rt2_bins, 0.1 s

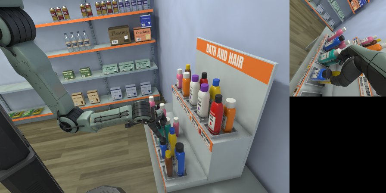R 424 -337 181, 19 -26 -95, 82 57 1, 55, tips 19 19 149, 31 93 150, 8 93 150, -13 48 79. Base. Camera -33 -722 748, 60 62 -50, 66 -74 -12

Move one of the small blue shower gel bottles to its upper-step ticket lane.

0 127 125 125 126 127 141 133 128 128 128 128 128 128 128 128 128 128 128 128 128 128 128
